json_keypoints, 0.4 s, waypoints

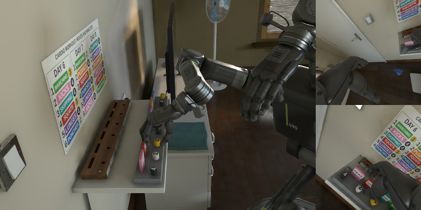R 638 -190 956, 23 -11 -97, 88 -41 25, 32, tips 15 23 124, 23 70 125, 6 71 125, -10 40 66, -21 39 60. L 510 113 1177, 0 0 -100, -100 0 0, 96, tips 15 12 123, 21 -106 124, 4 -106 125, -13 -107 122, -28 -104 102. Base. Camera 1011 503 1501, -44 -77 -46, -85 52 -7
{"right": {"points": [610.6, -177.1, 1071.7, 615.4, -179.2, 949.0, 661.2, -200.6, 962.3], "thumb": [14.7, 23.1, 124.2], "index": [23.5, 70.1, 125.4], "middle": [5.9, 70.6, 125.3], "ring": [-10.1, 40.0, 66.3], "little": [-21.4, 39.3, 59.9]}, "left": {"points": [510.2, 112.9, 1297.1, 451.9, 112.9, 1177.2, 567.9, 113.0, 1177.0], "thumb": [15.0, 12.0, 123.1], "index": [21.1, -105.6, 124.2], "middle": [4.0, -106.2, 125.3], "ring": [-12.5, -106.9, 121.5], "little": [-28.1, -104.4, 102.2]}, "base": [0.0, 0.0, 0.000]}

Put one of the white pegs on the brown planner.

{"right": {"points": [608.8, -180.1, 1031.5, 613.8, -181.9, 908.7, 660.0, -203.5, 922.3], "thumb": [14.8, 24.5, 124.2], "index": [23.5, 68.6, 125.4], "middle": [5.9, 69.2, 125.3], "ring": [-10.3, 40.2, 65.7], "little": [-21.0, 39.5, 59.3]}, "left": {"points": [509.0, 112.7, 1298.2, 450.8, 112.7, 1178.3, 566.8, 112.8, 1178.1]}, "base": [-0.1, -0.2, 0.000]}
